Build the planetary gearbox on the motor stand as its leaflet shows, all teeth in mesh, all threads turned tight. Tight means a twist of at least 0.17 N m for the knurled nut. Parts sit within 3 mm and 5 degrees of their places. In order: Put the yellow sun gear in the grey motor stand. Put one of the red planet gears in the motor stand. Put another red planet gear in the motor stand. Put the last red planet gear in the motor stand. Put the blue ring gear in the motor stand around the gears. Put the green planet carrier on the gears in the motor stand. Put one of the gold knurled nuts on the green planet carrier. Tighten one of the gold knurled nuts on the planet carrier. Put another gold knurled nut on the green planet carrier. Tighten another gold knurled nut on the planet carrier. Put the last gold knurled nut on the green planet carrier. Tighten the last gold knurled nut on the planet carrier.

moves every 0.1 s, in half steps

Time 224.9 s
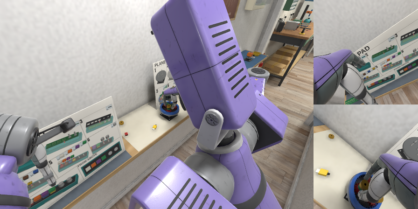C537 R521642434501600500417501556017t515524624i515570626m507543573r490540565e615589417 L431593307500600500576500435096t515512623i521394624m504394625r487393622e460571221

R499500503499414503500
R499500503499412503500m499500501
R501500502498414501500
R501500502498410501500
R499500503498408501500
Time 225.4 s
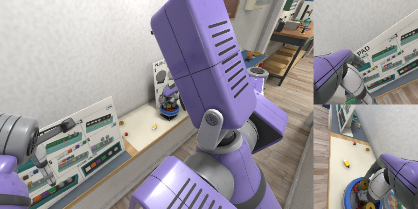C537 R521642434500600500403500477017t515524624i515570626m506543574r490540566e614589418 L431593307500600500576500435096t515512623i521394624m504394625r487393622e460571221

R498498501500402500500
R500500500500396500500e420476537
R498500501500386500500
R498500501500386500500e393478533
R499502498499402498500
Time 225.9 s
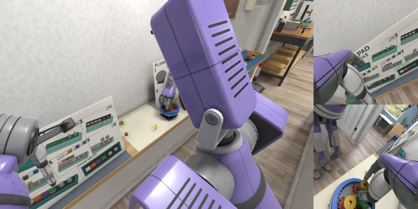C537 R520642434499600500465499406017t515524624i515570626m506543574r490540566e593584426 L431594307500600500576500435096t515512623i521394624m504394625r487393622e460571221

R500498500501444497500
R500500500501482497500
hold
hold
Rt500503501i500495500
R500500500t500504501i500494500
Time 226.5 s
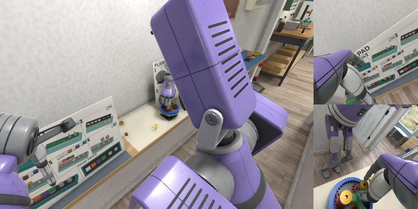C537 R520642434500600500479500402016t515525624i516569626m506543574r490540566e585583428 L431593307500600500576500435096t515512623i521394624m504394625r487393622e460571221

Rt500504500i500494500
Rt500506500i500494500
Rt500503499i500499499
Rt500506499i500493498
Rt501511497i502488496m500500497r500500497
Rt501515496i502483495
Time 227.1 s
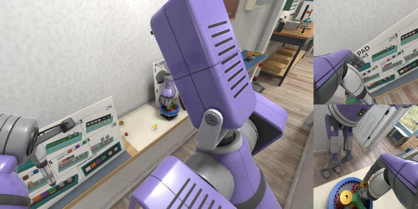C537 R520642434500600500479500402010t515529625i515564626m506544573r490540564e586583428 L431593307500600500576500435096t515512623i521394624m504394625r487393622e460571221

R501500502500518500500r500500497
R503500501500558500500m500500497r500500497
R503500501500594500500m500500497
R503500501500608500500t503514496r500500497e598512472
R503500501501610502500m500500497r500501497
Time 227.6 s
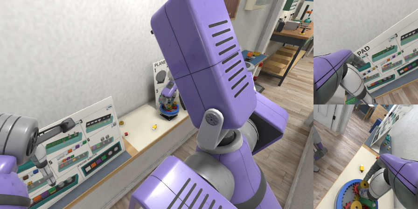C537 R521642434501600500422501438009t514530624i515564626m506544569r490540560e600585424 L431593307500600500576500435096t515512623i521394624m504394625r487393622e460571221

R503500501501606502500
R503500501499600503500m500500497r500501497
R502500499499596503500
R502500499500592500500m500500497r500501498
R501500497500590500500
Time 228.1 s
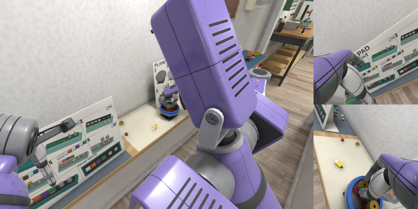C537 R521642435501600500402501520009t515530624i515564626m506544565r490542556e616589416 L431593307500600500576500435096t515512623i521394624m504394625r487393622e460571221

R501502497500588500500
R500500500500590500500m500501499r500501500
R500500500500596500500
R499500498500604500500e436472534 Le502500499
R499500498502608499500
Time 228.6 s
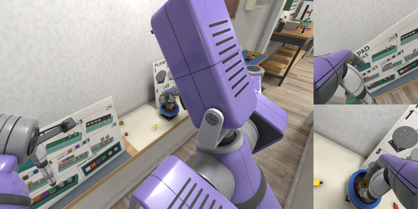C537 R521642434500600499454501589010t514530624i515564626m506545563r490543556e610587420 L431593307500600500576500435096t515512623i521394624m504394625r487393622e460570221

R500500500502610499500
R499500498502610499500e383464533
R498500501501610497500
R498500501501612497500e390478516
R499500498501610497500e402476506
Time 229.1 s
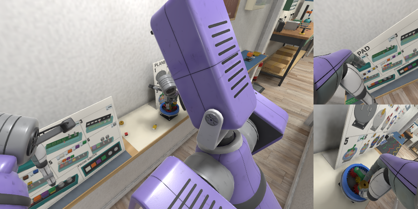C537 R521642434499600500551501586010t514529624i515564626m506545563r490543556e582579428 L431593307499600500576500435096t515512623i521394624m504394625r487393622e460570221

R499500498499608498500e411468497
R497500499499602498500e428470493
R497498499501566497500
hold
R500500500500504500500e495494498
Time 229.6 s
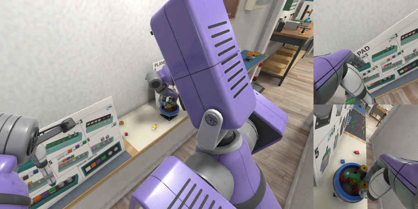C537 R521642434500600500590500543010t514529624i515564626m506545563r490543556e568574427 L431593307500600500576500435096t515512623i521394624m504394625r487393622e460570221

hold
Rt504511497i502489497
Rt503506499i501493499
R498500501500494500500t500502500i500498500
R498500501500486500500t499500500i500500499
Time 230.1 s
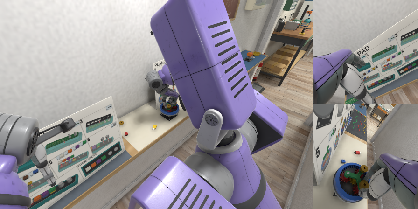C537 R521642434500600500589500546012t514528625i515565626m506545563r490543556e568573427 L431593307500600500576500435096t515512623i521394624m504394625r487393622e460570221

R500500500500472500500t500499500i500500499
R500500500500454500500t500498500i500501500
R500500500500424500500t500497500i500502500e545494500
R500500500500398500500t500495500i500505500m500500502r500499502
R502500499500388500500t500497500i500504500m500499505r500499505
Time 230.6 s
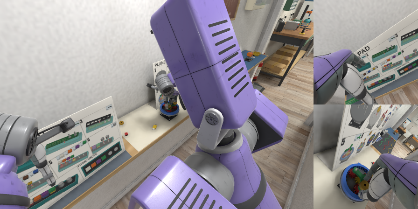C537 R520642434500600500543500590018t514524625i515569626m506545564r490543557e577573427 L431593307500600500576500435096t515512623i521394624m504394625r487393622e460570221

R502502499498388501500t501498500i500502500m500500506r500497506
R500500500498384501500t501500500m500500506r500498507e623554482
R502500499501388502500
R503500501501388502500r500500503
R503500501499390503500m500500502r500500502
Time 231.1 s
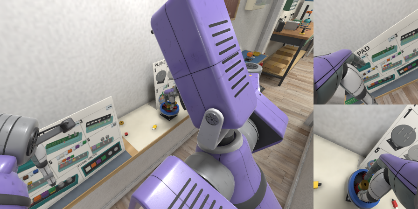C537 R521642434501600500443501582019t515524625i515570626m506544571r490540565e607585421 L431593307500600500576500435096t515512623i521394624m504394625r487393622e460570221

R501500502499400503500m500500502
R501500502499406503500m500500502
R501500502499412503500m500500502
R500498504499414503500
R500500504498414501500
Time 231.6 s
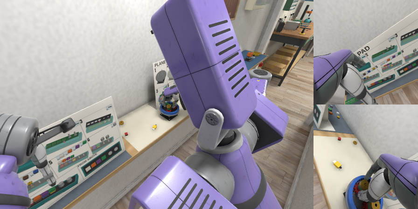C537 R521642434501600500402501519019t515524625i515570626m506544573r490540566e617590416 L431593307500600500576500435096t515512623i521394624m504394625r487393622e460570221

R499500503498410501500m500500501
R500500500498406501500
R500498500500400500500
R498500501500394500500
R498500501500388500500e405476538
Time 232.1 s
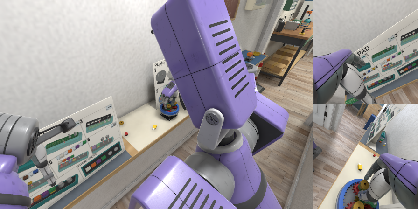C537 R521642435500600500430500428018t515524625i515570626m506544574r490540566e603586423 L431593307499600500576500435096t515512623i521394624m504394625r487393622e460570221

R500500500500384500500
R500498500500402500500
R499502498499448498500
R500502500501482497500
hold
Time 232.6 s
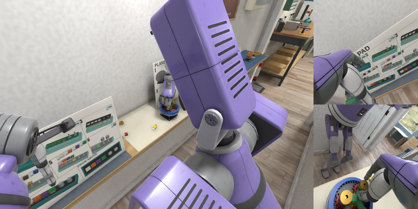C537 R521642434500600500480499402018t515524625i515570626m506544574r490540566e586583428 L431593307499600500576500435096t515512623i521394624m504394625r487393622e460570221

hold
Rt500506500i500494500
hold
Rt500506500i500494500
Rt500505500i500496500
Rt500503499i500495499
Rt501508497i501490497m500500498r500500498
Rt501513496i502485495m500500497r500500497
Rt502515496i503484495m500500497
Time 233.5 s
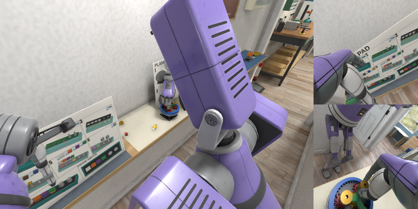C537 R521642434500600500480500402010t515529624i515564626m506544573r490540564e586583428 L431593307500600500576500435096t515512623i521394624m504394625r487393622e460570221

R501500502500518500500m500500497r500500497
R501500502500560500500m500500497r500500497e554498491
R501500502500594500500m500500497
R503500501500606500500m500500497r500500497
R503500501500608500500
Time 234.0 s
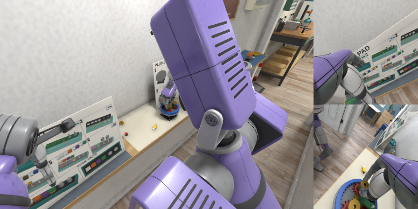C537 R521642434501600500430501429009t514530624i516564626m507544568r490540560e600585424 L431593307500600500576500435096t515512623i521394624m504394625r487393622e460571221

R500500500501608502500m500500497r500501497
R500500500501600502500
R500500500499594503500t502514496m500500497r500501498
R500500500501590502500
R502500499500588500500
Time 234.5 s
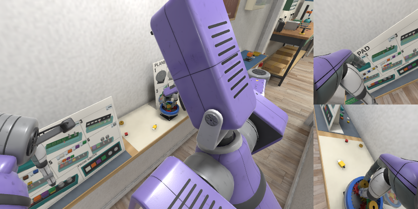C537 R521642434501600500401501512009t515530624i516564626m507544564r490541557e616590416 L431593307500600500576500435096t515512623i521394624m504394625r487393622e460570221

R500500500500588500500m500501498r500501499
R500500500500590500500
R500500500500596500500e465482524
R500500500500602500500
R500500500502606499500e413460541 Le500500500
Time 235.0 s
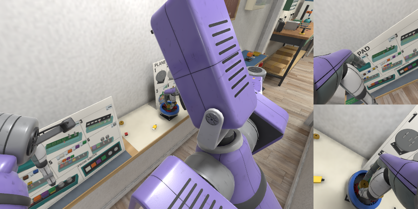C537 R521642434500600499446501584010t515530624i516564626m507545562r490542556e610587420 L431593307499600500576500435096t515512623i521394624m504394625r487393622e460570221

R500500500502608499500
R500500500501610497500
R498500501499610498500e383472524
R500500500499608498500
R500500500501610497500e402478506 Le500500500
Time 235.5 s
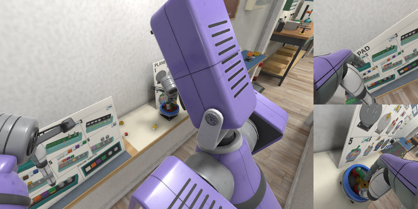C537 R521642435498600500541501591010t514529624i516564626m507545562r490542556e583580428 L431593307499600500576500435096t515512623i521394624m504394625r487393622e460570221

R499500498498612496500t504515496r500501500e407464497
R499500498498602496500e429462492
R500500500499564498500
R500498500499524498500
hold
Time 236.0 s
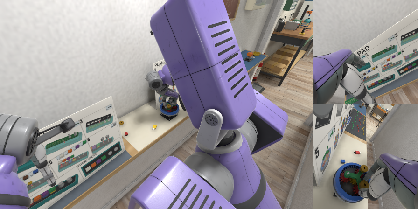C537 R521642434500600500590500543010t515529625i516564626m507545562r490543556e568574427 L431593307500600500576500435096t515512623i521394624m504394625r487393622e460570221

hold
R500500500500494500500t502511497i501489497
R500500500500486500500t501504499i500496499
R500500500500472500500t500499500i500501500
R500500500500452500500
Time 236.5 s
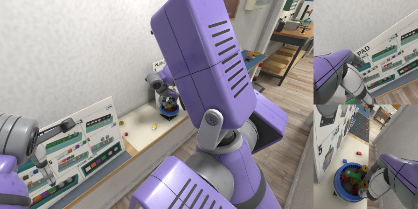C537 R521642434500600500585500552012t516528625i515565626m507545562r490543556e569574427 L431593307500600500576500435096t515512623i521394624m504394625r487393622e460570221

R500500500498424501500t499498500i500502500e544490498
R500500500498398501500t499498500i500502500
R502500499500388500500t499495500i500504500m500499502r500499501
R500500500501386502500t500496500m500499506r500499505
R500500500499388503500t500498500r500497507
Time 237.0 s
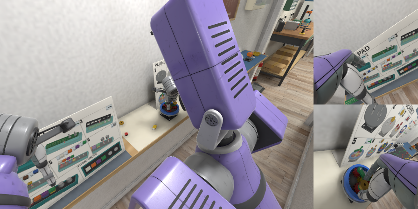C537 R520642434500600500513500599018t515524625i516569626m507544564r490542557e589576426 L431593307500600500576500435096t515512623i521394624m504394625r487393622e460570221

R502500499500386500500m500500506r500498507
R502500499501388502500m500500506r500499505
R501500502499392503500m500500505r500500503
R501500502499400503500m500499503r500500502
R501498502499406503500m500500502
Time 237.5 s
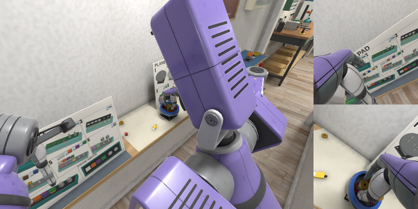C537 R521642434501600500423501564018t515524625i516570626m507543573r490540565e615589417 L431593307500600500576500435096t515512623i521394624m504394625r487393622e460571221

R501500502499410503500
R499500503499414503500
R499500503498412501500
R499500503498412501500
R499500503500406500500
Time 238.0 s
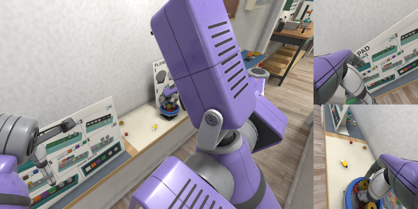C537 R521642434500600500401500486018t515524625i516570626m507544574r490540566e614589418 L431593307500600500576500435096t515512623i521394624m504394625r487393622e460570221

R501500502500402500500
R500500500500394500500
R498500501500388500500
R498500501500386500500
R499500498499402498500e406484522
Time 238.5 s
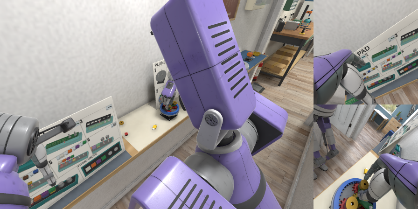C537 R521642435499600500457500410018t515524625i516570626m507544574r490540566e592584426 L431593307499600500576500435096t515512623i521394624m504394625r487393622e460570221

R499500498499448498500
hold
R503502501501498497500
hold
hold
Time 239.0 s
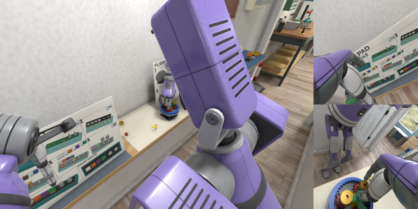C537 R521642435500600499479500402018t515524625i516570626m507544574r490540566e585583428 L431593307500600500576500435096t515512623i521394624m504394625r487393622e460570221

Rt500506500i499494500
hold
Rt500506500i500493500
Rt500505500i500497500
Rt500502499i501495499
Rt501508498i502489497m500500499r500500499
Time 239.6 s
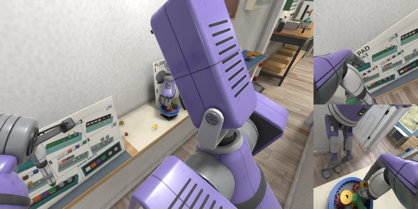C537 R521642435500600500479500402011t515529625i515565626m507544574r490540566e585583428 L431593307500600500576500435096t515512623i521394624m504394625r487393622e460570221

Rt501513496i503484495m500500497r500500497
Rt501515496i502483495
R501500502500516500500i502483495m500500497r500500497
R501500502500558500500m500500497r500500497
R501500502501594502500m500500497
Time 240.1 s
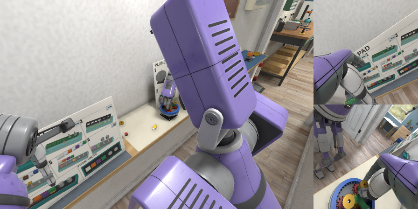C537 R520642434501600500453500412009t515530625i515564626m507544570r490540561e590584427 L431593307500600500576500435096t515512623i521394624m504394625r487393622e460570221

R503500501501608502500m500500497r500500497
R501500502500608500500
R500500500500608500500m500500497r500501497
R500500500501602502500
R501500502499594503500m500500497r500501498
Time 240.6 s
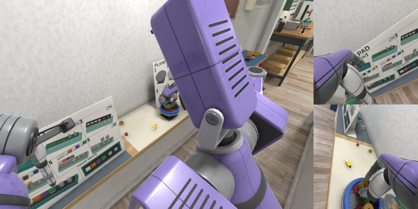C537 R521642434501600500401501488009t515530625i515564626m507544566r490541558e612588419 L431593307500600500576500435096t515512623i521394624m504394625r487393622e460570221

R502502499499592503500
R502502499500588500500m500501498r500501499
R502502499500588500500
R500500500500592500500t503515496m499501499r500501499
R500500500500598500500e462482523 Le502500499
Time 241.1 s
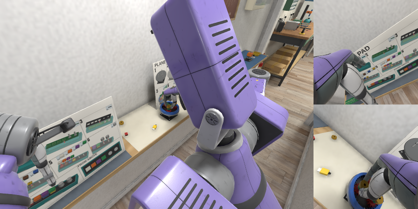C537 R521642434500600499424501565010t514530625i515564626m507545563r490543556e616590416 L431593307500600500576500435096t515512623i521394624m504394625r487393622e460570221

R500502500500602500500
R500500500502606499500
R499502498501610497500
R500502500501610497500e383466533
R500500500499610498500
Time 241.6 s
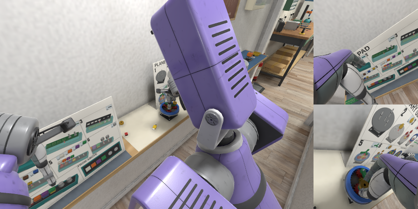C537 R521642435499600500513500599010t515529625i515563626m506545563r490543556e594582426 L431593307499600500576500435096t515512623i521394624m504394625r487393622e461570221

R500500500499612498500e391480518
R499502498498610496500e400478509
R499502498498610496500e410464498 Le496506502
R499500498498600496500e428468493
R499500498499566498500
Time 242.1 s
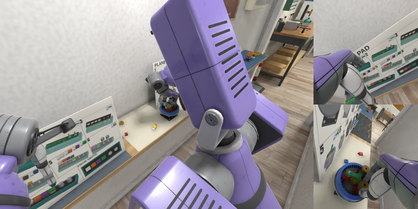C537 R521642435499600500588500547010t514529625i515564626m506545563r490543556e570575427 L431594307500600500576500435096t515512623i521394624m504394625r487393622e460571221

R499500498499526498500
hold
hold
hold
hold
R500500500500494500500t502508498i501492498
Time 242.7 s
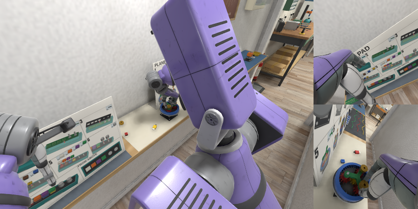C537 R521642434500600500591500542010t515529625i515563626m506545563r490543556e568575427 L431593307500600500576500435096t515512623i521394624m504394625r487393622e460571221

R500500500500486500500t499500500i500499500e504490498
R499500498500470500500t500499500i500501500
R500500500500452500500t500498500i500501500
R500502500500424500500t500498500i500501500
R501500502500400500500t500497500i500502500e568498498
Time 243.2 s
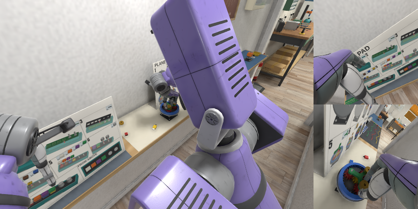C537 R520642434500600500568500573014t515527625i515566626m506545563r490543556e574574427 L431594307500600500576500435096t515512623i521394624m504394625r487393622e460571221

R502500499500390500500t500495500i500506499m500498503r500499504
R501500497498388501500t500497500m500499504r500498506
R500500500498386501500i500504499m500499508r500498508
R500502500500386500500i500500499e625564469 Le498500501
R500500500501388502500i500498500m500500506r500499504
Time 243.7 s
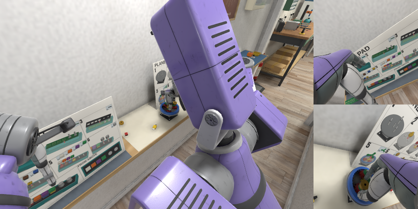C537 R520642434501600499471501596019t515523625i515571625m506543570r490540564e601582423 L431593307500600500576500435096t515512623i521394624m504394625r487393622e460571221

R504500503501392502500m500500502r500500502
R502498504499400503500m500500502
R502500504499408503500m500500502
R499500503499410503500
R501500502498412501500
